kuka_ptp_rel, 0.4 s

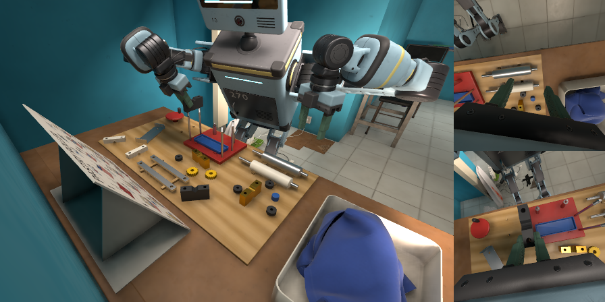R joints 140 27 -89 92 -47 104 -99, 439 -95 185, -50 8 -86, 18 98 -1, 20. L joints 155 72 -95 125 -69 104 23, 399 333 181, 0 0 -100, 52 85 0, 62. Torso joints 261. Base. Camera 1002 401 470, -72 -42 -55, -51 86 2

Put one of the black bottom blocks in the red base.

R: PTP_REL {A1 -0.92, A2 0.23, A3 -0.27, A4 0.62, A5 -0.87, A6 -0.75, A7 -0.17}
R: GRIP(12.3)
